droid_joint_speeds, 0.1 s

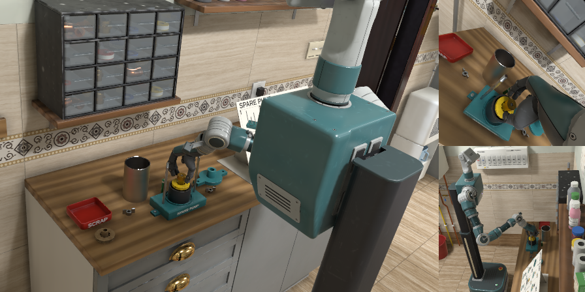R joints 25 34 -42 107 18 -72 41, 537 -109 965, 1 -1 -100, 100 10 1, 36, tips 15 21 124, 24 72 125, 6 72 126, -10 41 61, -22 40 55. Torso joints 869. Base. Camera -349 691 1721, 60 -65 -47, -66 -73 15

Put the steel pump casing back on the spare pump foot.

[0.09, 0.01, 0.04, 0.11, 0.08, -0.18, -0.02, 0.61, 0.000, 0.000, 0.000, 0.000, 0.000, 0.000, 0.000, 0.000, 0.000, 0.000, 0.000, 0.000, 0.000, 0.000, 0.000, 0.000, 0.000, 0.000, 0.00]
